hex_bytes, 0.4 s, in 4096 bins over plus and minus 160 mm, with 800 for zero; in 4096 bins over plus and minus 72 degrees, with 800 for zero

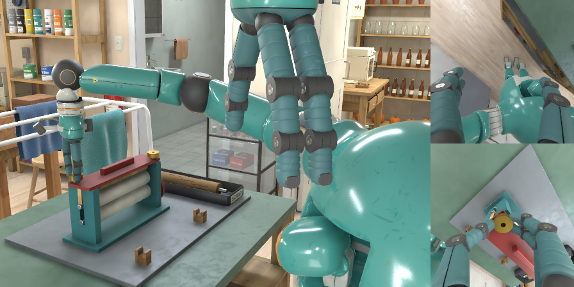R -328 364 1016, 0 100 0, -41 0 91, 23, tips 0 -20 144, 12 20 146, -12 20 146. L 40 90 349, 0 100 0, -27 0 96, 126, tips 0 75 145, 12 -74 147, -12 -74 147. Base. Camera 1416, 0 27 96, 100 -1 0

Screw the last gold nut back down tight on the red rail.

814802801801804DB0EF0800800800800800800800800800800800800800800800000800800800800800800800800800800800800
